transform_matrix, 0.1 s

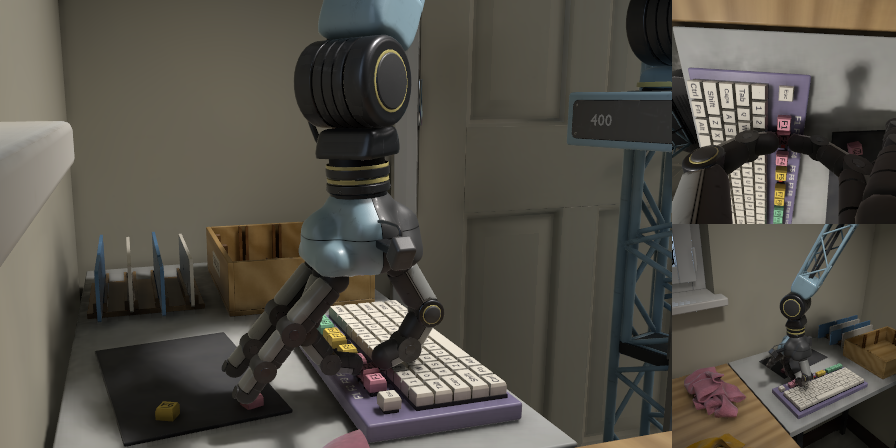R 674 57 40, -5 1 -100, 96 -27 -6, 10, tips 0 -18 158, 30 126 156, 0 15 160, -30 126 156. Base. Camera 1053 587 306, -54 -82 -18, -84 54 0
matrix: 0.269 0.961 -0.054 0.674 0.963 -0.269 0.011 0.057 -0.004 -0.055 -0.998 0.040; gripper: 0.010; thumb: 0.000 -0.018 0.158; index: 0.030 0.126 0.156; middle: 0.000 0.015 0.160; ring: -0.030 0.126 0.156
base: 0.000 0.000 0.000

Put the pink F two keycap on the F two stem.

matrix: 0.269 0.962 -0.052 0.674 0.963 -0.269 0.010 0.057 -0.004 -0.053 -0.999 0.037; gripper: 0.000; thumb: 0.000 -0.013 0.155; middle: 0.000 0.006 0.155; ring: -0.030 0.125 0.156
